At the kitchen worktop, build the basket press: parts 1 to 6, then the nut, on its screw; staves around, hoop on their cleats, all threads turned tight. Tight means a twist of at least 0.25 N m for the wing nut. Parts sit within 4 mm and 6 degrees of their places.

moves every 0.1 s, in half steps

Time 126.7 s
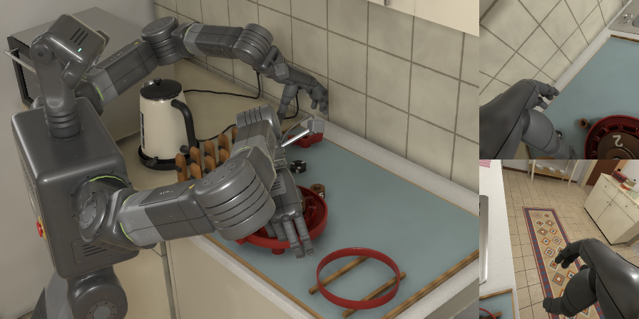C532 R513729538528596500501500400058t515510625i523584625m506583626r490540566l478539559e486671489 L520726648500600500409500459096t515512623i522395624m505394625r488419621l473410608e440694691

Lr502541448l506552460
Ll504525456
Ll500503475
Ll501500492
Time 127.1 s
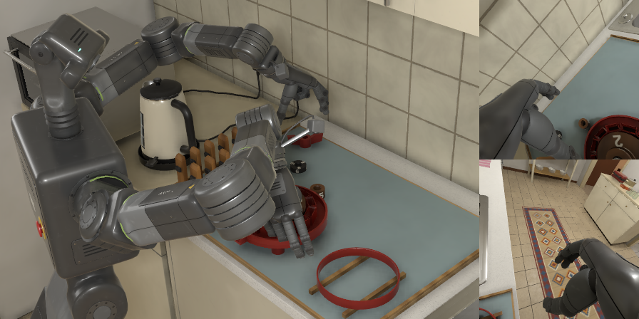C532 R513729538528596500501500400058t515510625i523584625m506583626r490540566l478539559e486671489 L520726648500600500409500459096t515512623i523394624m506394625r490460570l478461565e440694691

L498502501t500498501i500506501m500503500r500500497l500500495
L502524509498508499500t500492501i500511501m500508500
L507550519498516499500t500489501i501514501m500512500
L512580530496524499500t500488501i501512500m500512500
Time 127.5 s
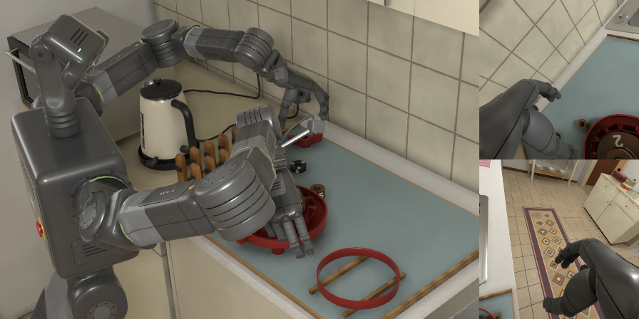C532 R513729537528596501501500400058t515510625i523584625m506583626r490540566l478539559e486671489 L521731649500600499407499464086t515505624i523406626m506402625r490460567l478461560e439697693

L515596535495528496500t500488500i500511500m500512500
L517606536494530498500t500488500i500511500m500512500l501500500e473566530
L519608536494532498500t500488500i500504500m500511500e475560524
L519608536494532498500t500495500i500504500m500505500
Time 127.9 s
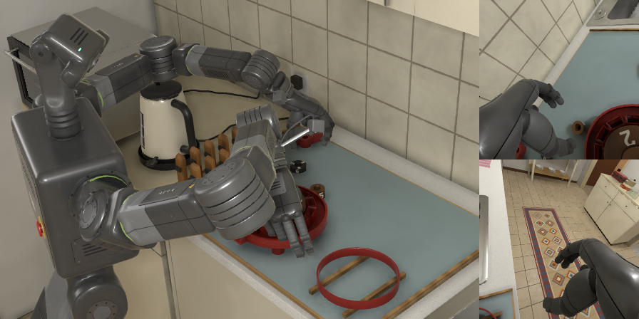C532 R513729538528596500501500400058t515510625i523584625m506583626r490540566l478539559e485671489 L524751656500600496401499484057t515490625i524419626m506417625r490460567l479461560e435710699

L519608536494530498500t500497500m500504500
L516604531494528498500t500498500i500503500r500499499
L515604529494524498500t500488499i499507499m500507499r500500498l500500498
L509588519496518499500t500499500i500501500m500501500r500500499l500500499e495542495
